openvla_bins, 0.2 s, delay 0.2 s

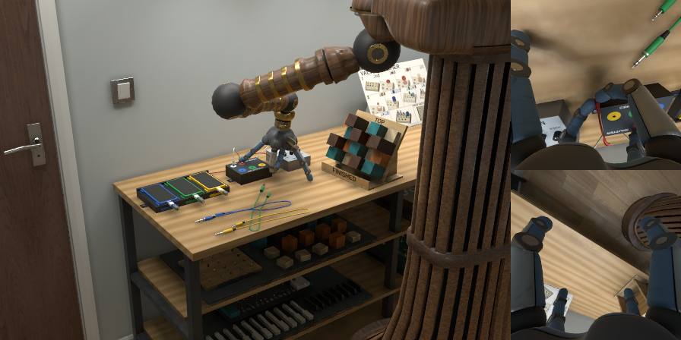R 891 -285 2314, 1 92 39, -93 15 -34, 195, tips 0 -110 179, 109 0 179, 0 109 179, -109 0 179. L 73 3 2308, -13 89 43, -33 37 -87, 5, tips 0 11 164, 136 0 165, 0 -14 164, -135 0 166. Base. Camera 938, -1 -92 -39

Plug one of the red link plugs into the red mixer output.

128 128 128 128 128 128 255 128 128 128 128 128 128 128 128 128 128 128 128 125 128 129 128 128 128 0 128 128 128 128 128 128 128 128 128 128 128 128 128 128 128
